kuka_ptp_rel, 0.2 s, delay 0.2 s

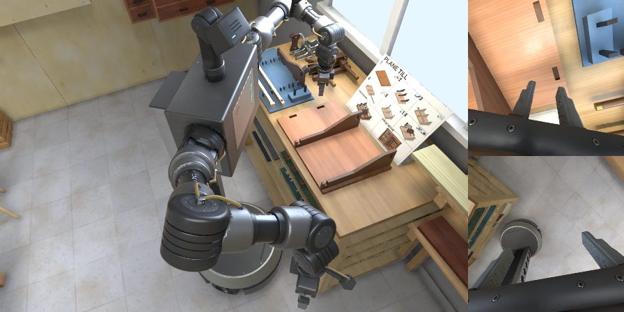R joints -28 133 17 121 -54 22 145, 419 -437 341, 0 0 -100, 0 -100 0, 110. L joints 91 82 -109 119 -74 -8 -47, 339 508 156, 1 -1 -100, -12 99 -1, 34. Torso joints 891. Base. Camera 393 -713 1216, -25 56 -79, 95 30 -9

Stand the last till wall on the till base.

R: PTP_REL {A1 0.44, A2 0.08, A3 -0.02, A4 -0.08, A5 -0.21, A6 0.45, A7 -0.12}
L: PTP_REL {A1 0.71, A2 6.58, A3 0.25, A4 -4.37, A5 -0.32, A6 1.57, A7 -20.64}
SET_torso({t1 -3.1})
